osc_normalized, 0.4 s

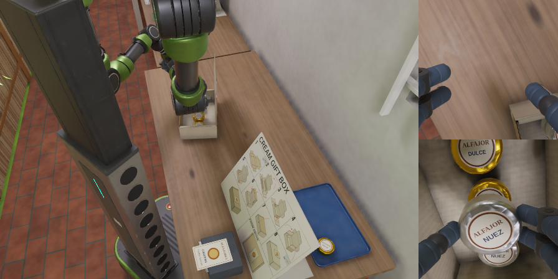R 412 94 86, 4 3 -100, -58 81 0, 49, tips 0 -32 145, 12 33 147, -12 33 147. L 485 303 163, 31 18 -93, 38 -92 -6, 69, tips 0 44 145, 12 -43 147, -12 -42 147. Base. Camera -351 -675 1052, 49 46 -74, 65 -76 -4

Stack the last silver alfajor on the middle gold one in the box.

[0.000, 0.001, -0.151, 0.000, 0.000, 0.000, 0.47, 0.000, 0.000, 0.000, 0.000, 0.000, 0.000, 0.000, 0.000, 0.000, 0.000, 0.000, 0.000, 0.000, 0.000, 0.000, -0.11, 0.000, 0.000, 0.000, 0.000, 0.000, 0.000, 0.000, 0.000, 0.000, 0.000, 0.000, 0.000]
